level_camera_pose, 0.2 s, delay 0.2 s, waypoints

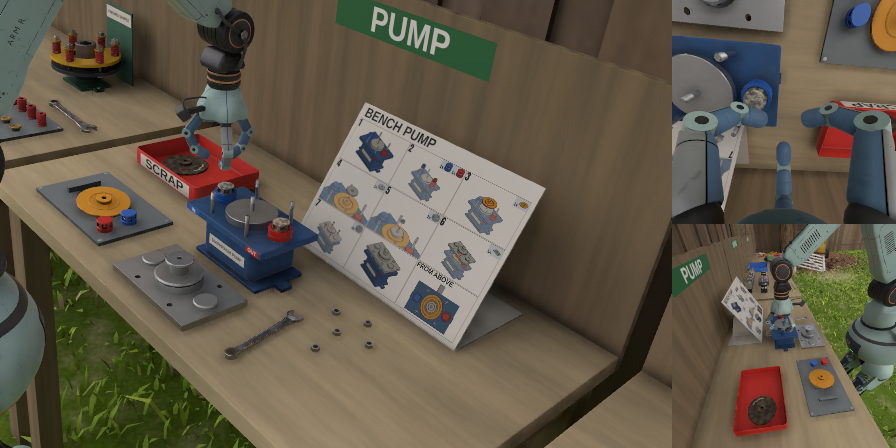R -146 602 1311, 1 100 2, -30 -1 95, 41, tips 0 -28 132, 25 14 132, -25 14 133. Base. Camera 758, 6 48 88, 99 -12 0
R464651578501600502470499595041t500500500i500500500m500500500 B500500500

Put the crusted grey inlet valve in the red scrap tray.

R467654569501600501475500597042t500499500m499500500 B499500500
